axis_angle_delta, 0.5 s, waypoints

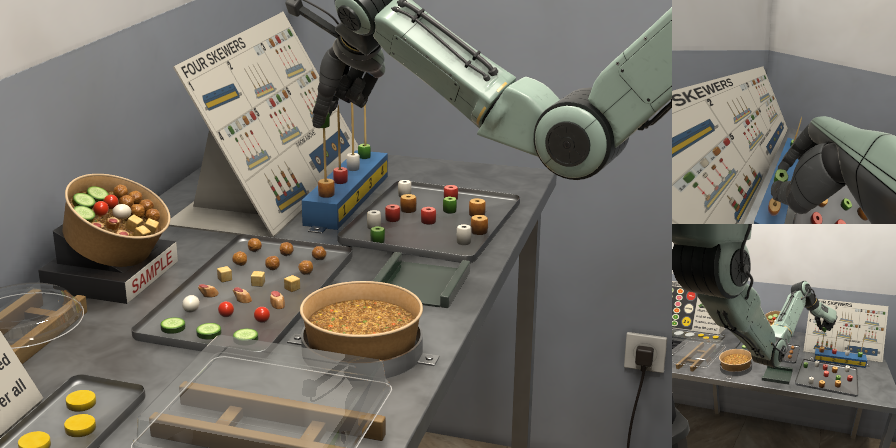R 785 153 180, 36 22 -91, 53 -85 0, 5, tips 19 39 148, 21 72 150, 8 54 75, -13 52 68. Base. Camera -542 1154 672, 73 -56 -38, -62 -79 -2

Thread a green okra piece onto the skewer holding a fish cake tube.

position: -0.2 -0.2 -8.3; rotation: 0.48 -0.70 0.53 0.3; gripper: 0.0; thumb: 0.4 1.4 -0.4; index: 0.2 -1.5 -0.5; middle: 0.0 0.0 0.0; ring: 0.0 -0.1 0.0
